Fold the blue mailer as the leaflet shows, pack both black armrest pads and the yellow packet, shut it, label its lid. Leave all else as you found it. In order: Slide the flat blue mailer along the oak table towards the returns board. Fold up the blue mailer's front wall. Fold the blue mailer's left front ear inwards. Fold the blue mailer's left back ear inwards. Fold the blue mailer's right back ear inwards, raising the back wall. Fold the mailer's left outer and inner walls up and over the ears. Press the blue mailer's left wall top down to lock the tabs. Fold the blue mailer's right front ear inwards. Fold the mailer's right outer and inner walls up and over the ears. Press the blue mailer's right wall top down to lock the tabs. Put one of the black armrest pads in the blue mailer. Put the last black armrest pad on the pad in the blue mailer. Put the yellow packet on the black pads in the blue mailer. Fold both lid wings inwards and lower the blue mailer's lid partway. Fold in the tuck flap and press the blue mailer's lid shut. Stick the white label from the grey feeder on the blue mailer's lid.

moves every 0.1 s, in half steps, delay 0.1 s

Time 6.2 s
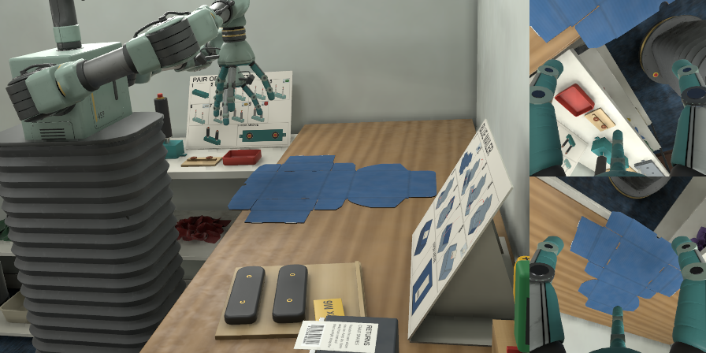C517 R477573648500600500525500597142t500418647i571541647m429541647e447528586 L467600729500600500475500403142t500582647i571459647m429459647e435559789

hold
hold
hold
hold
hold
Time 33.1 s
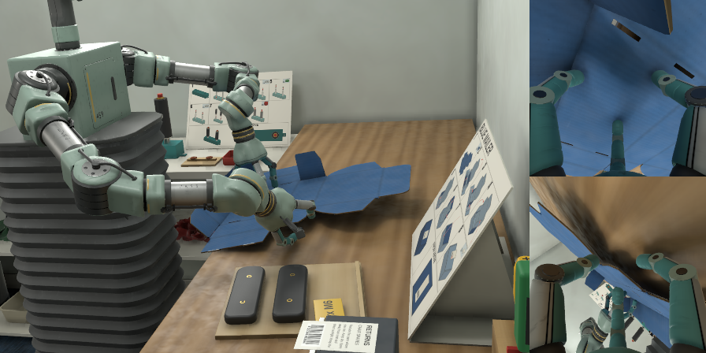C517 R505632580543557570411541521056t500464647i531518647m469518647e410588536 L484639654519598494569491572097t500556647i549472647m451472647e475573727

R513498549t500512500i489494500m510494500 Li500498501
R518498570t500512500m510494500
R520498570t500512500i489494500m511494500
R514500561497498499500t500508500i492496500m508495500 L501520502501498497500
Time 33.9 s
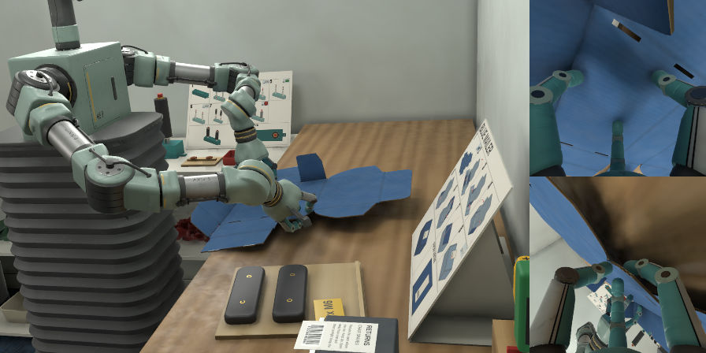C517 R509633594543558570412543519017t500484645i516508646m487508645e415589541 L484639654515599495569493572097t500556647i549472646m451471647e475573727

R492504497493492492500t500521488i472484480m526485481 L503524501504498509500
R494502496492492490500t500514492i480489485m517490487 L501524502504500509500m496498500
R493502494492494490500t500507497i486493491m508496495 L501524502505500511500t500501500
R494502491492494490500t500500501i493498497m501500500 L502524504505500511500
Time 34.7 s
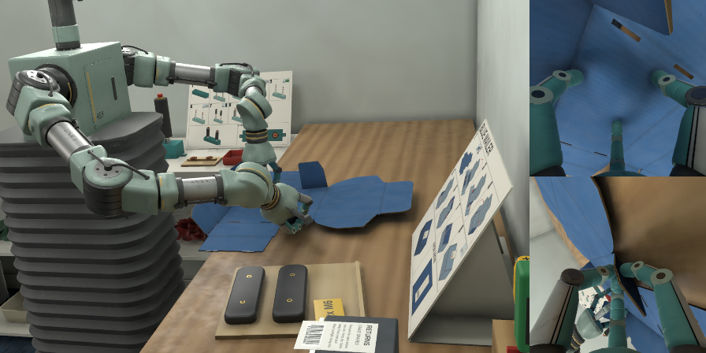C517 R507635593543559568415552507003t500490644i510506645m494503643e413590540 L485641654499600499569501572098t500556646i550472647m451470646e476573724

Rt500497501m496503502
Ri499500500 Lt500502500m495501500
Rt500499502i503502502m498501503
R501492508489498505500t500502501m500500502 Lt500502501
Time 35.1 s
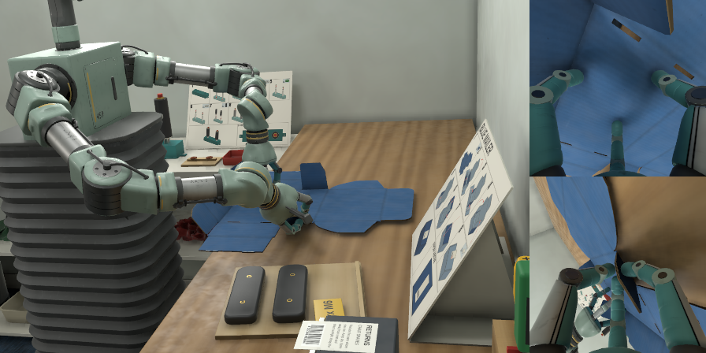C517 R507635593542559568415553506010t500487645i512507646m490506645e413589540 L485641654499600499569501572098t500557646i550472647m451471646e476573724

R502486514475496508500t500503501m502499501
R503478523463494511500t500504500m504498500
R504478524458492513500t500504500m504497500 Li499496501
R504478524456494514500t500505500m504497500 Lm497501501
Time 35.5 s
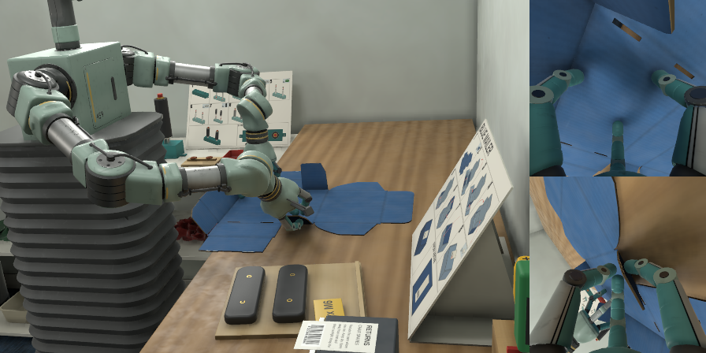C517 R507633594539568562414550499010t500490646i516509648m491505647e417584540 L485641654499600500569501572098t500557647i550472647m450471646e476573723

R504480524456496514500t500504500m504497500
R502482525456498514500t500503498i492496497m505497497
R502482527455498512500t500502498i493496497m504497497 Lt500502500i498496501
R502484527456500514500t500504498i492496497m505496497 Lm498501501
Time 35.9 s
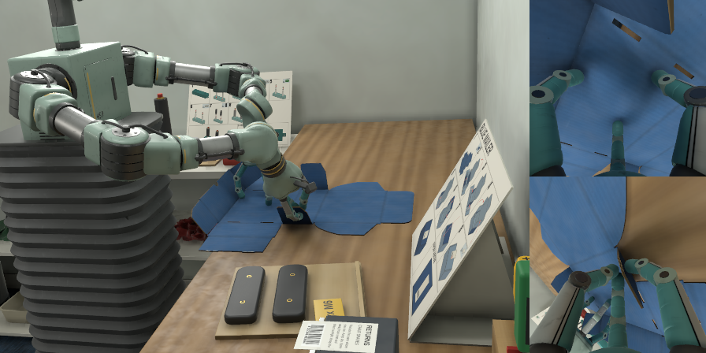C517 R507631598530586541410540483005t500493647i515508647m494504647e427570545 L485641654500600499570501572098t500557647i550472647m450471647e476573723

R504486526456500514500i494497498
R502488527457502516500
R502488527457502516500t500505498i493497497m507495496
R502490527457502517500t500514492i483491489m518489487 L497520503502498499500i498496501
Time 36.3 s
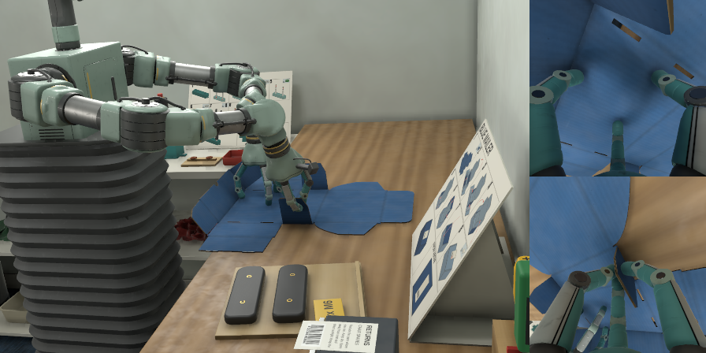C517 R508629602523596517407527475002t500493647i512506647m494504647e437560555 L485641654500600499570501572098t500556647i550472647m450471647e476573724

R501490528460504518500t500521486i474486480m527484477 Lt500502499m499502500
R491484530462508518500t500522485i473485479m528483475
R474476532467512514500
R457474533470518506500
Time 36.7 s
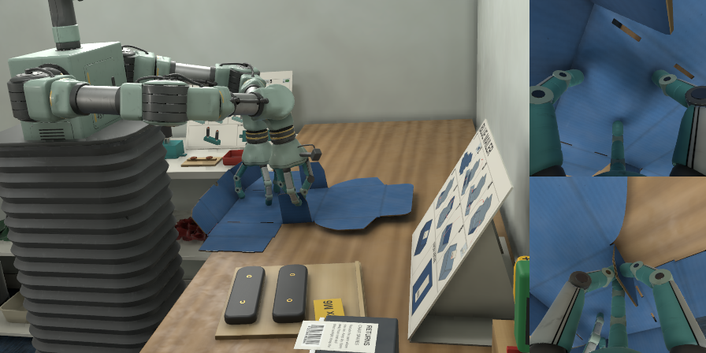C517 R508628605514599497405513473000t500495646i510505645m495504646e444555566 L485641654499600499570501572099t500557646i550472647m450471646e476573723

R446478533475522497500
R440486533483528490500 Lm499503501
R437494532490532485500 Lt500502501
R436506533497534482500 Li496496500
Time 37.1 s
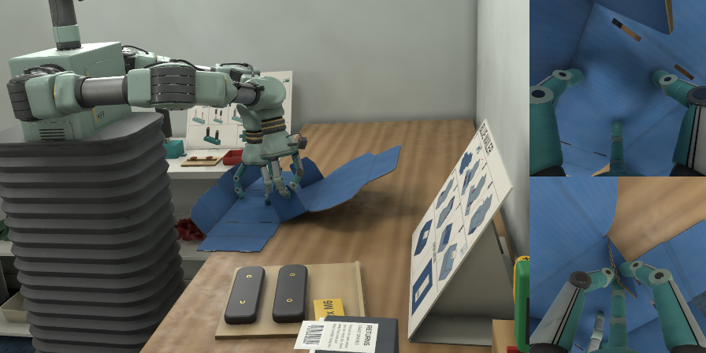C517 R499625610514597478402511485000t500495646i510504645m495504646e446548572 L485641654500600499570501571099t500557646i550472647m451470646e476573724

R437514530502532478500 Lm499504501
R437524526512526476500
R439532520518518475500 Li495496501m499505502
R451530513518510482500 Lm499505501
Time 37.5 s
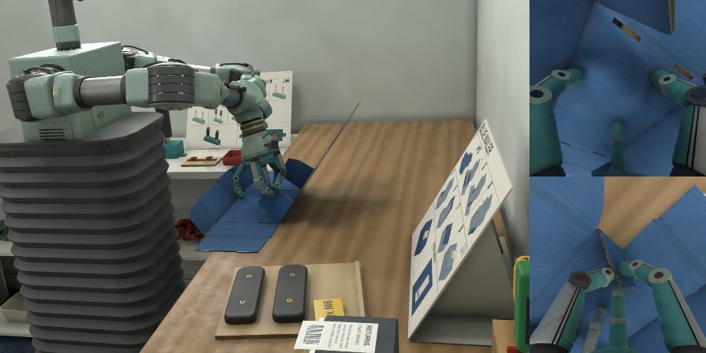C517 R490627614524594476403525503000t500495646i511503645m495504646e444550568 L485641654500600499570501571099t500557647i551471646m451470646e476573723

Li495496501
Ri474489481 Li496497501m499504501
R495508504 Lt500497500i493502500m504504500
Lt500492500i489505500m509507500
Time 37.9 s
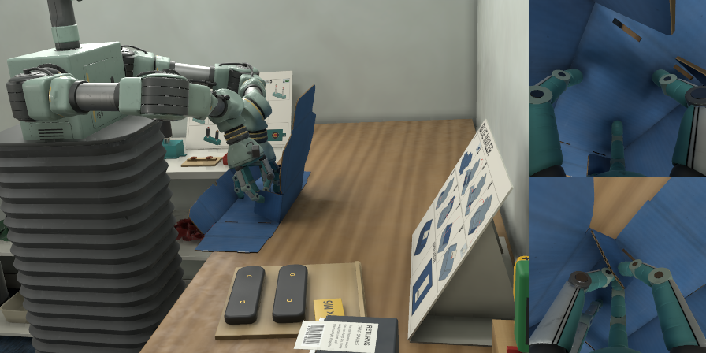C517 R486629615530593481406532508000t500495646i511502644m495504646e443553565 L485641654500600499570501571100t500558647i551472646m450470647e476573724

hold
Li488506500m510507500
R495506504502500499500t500524483i471487478m530482472 Lt500495500i492504501m506505501
R495510509498508490500t500526481i469486475m532481469 Lt500497500i495502501m504504501
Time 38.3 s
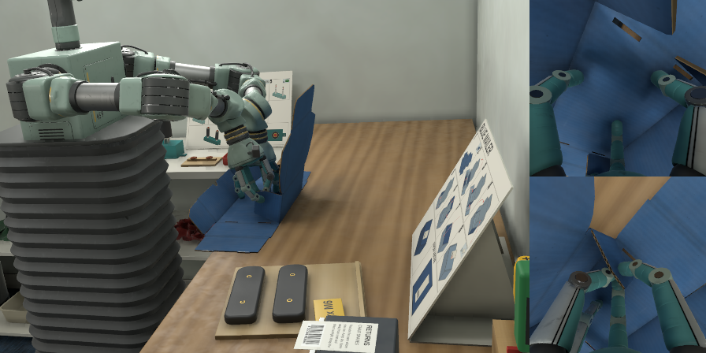C517 R486629616530593481405532508000t500495646i511502644m495504646e443553565 L485641654500600499570500572096t500556646i549472646m452471646e476573723

R491514515492518480500i468486474m532480468 Lt500498500i496501501m503503501
R488516518489526474500e522500549 Lt500499500i497501501m502502501
R489518520489526472500e526494559 Lm501502501
R493518514494518479500m532480468e519492546 Lt500500501i498500501
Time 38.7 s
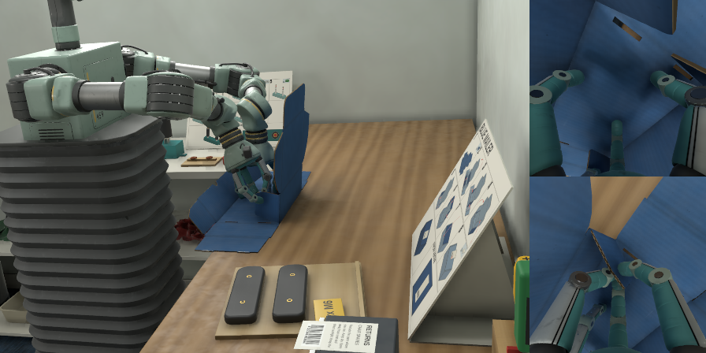C517 R485630617540587471413546517000t500495646i511502644m496504646e446552572 L485641654500600499569501572095t500555646i549473646m452471646e476573723

R493518509498510490500i468486474e510496530 L498512505m500502501e497510499
R495514504505504502500e502498504 L498480505t500501500e503488501
R498510501511500511500e494502485 L498440505i499500501e503492501
R501506497517498515500e490506470 L500400504m501501500e511438506
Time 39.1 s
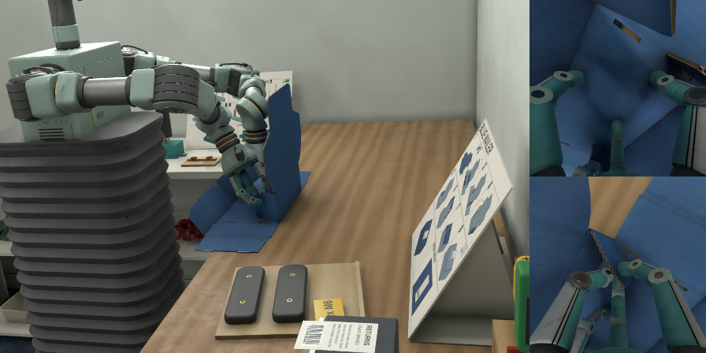C517 R485632618542585468416550521000t500495646i510502644m495503646e447551576 L485640654500600500569500572095t500555647i548473646m452472647e476573723

R499506498518498518500 L499380503t500501500i501499500m499499500
R498506496520500518500 L498382512496498502500t500501500i501499500
R498508496520498518500 L495396526491494506500
L496418560479486511500
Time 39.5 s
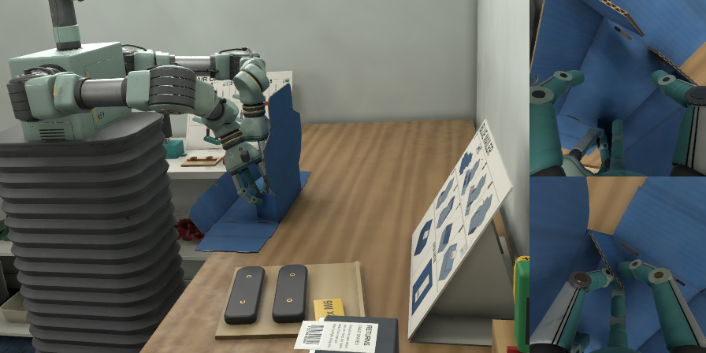C517 R485632618534592478411539526000t500495645i510502644m495504646e445551570 L485619656499600498568502573097t500556646i549472647m451472647e477560727

L495442593467478515500
L495460621458472519500
L493470630454468519500
L489482626449464519500
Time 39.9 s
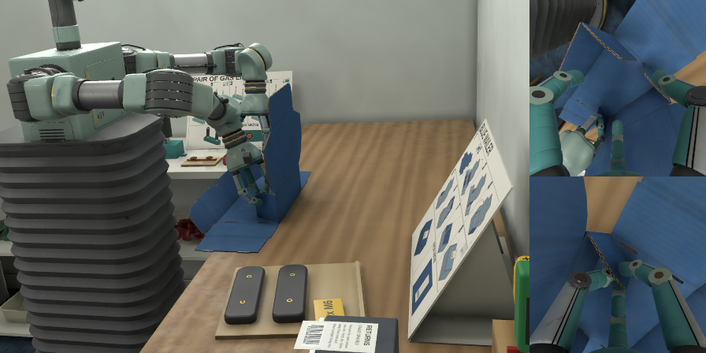C517 R485632618532593480411536526000t500495645i510502644m495503646e444552568 L484610673492597475556525579097t500556646i549472647m451472647e468563754

L481498613447458517500
R496508500503500503500 L474522599441450515500
L468540586438444512500
L464552575438442508500
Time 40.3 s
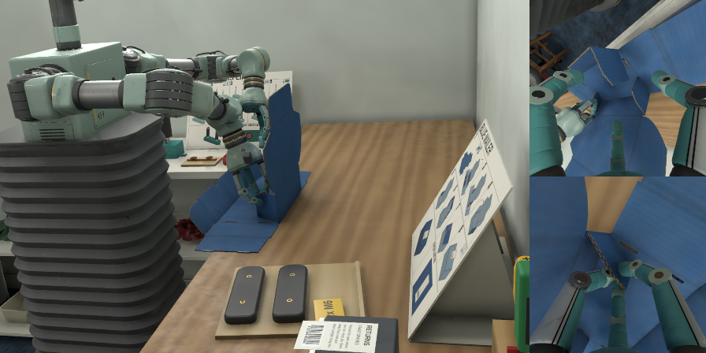C517 R485632618531593481411536527000t500495645i510502644m495503646e444552568 L480612690495582443530556577097t500557646i549472647m451472647e443570781

L464554564440444507500
L469558551446450505500
L477562540454456504500
R497508499 L488570529465464499500
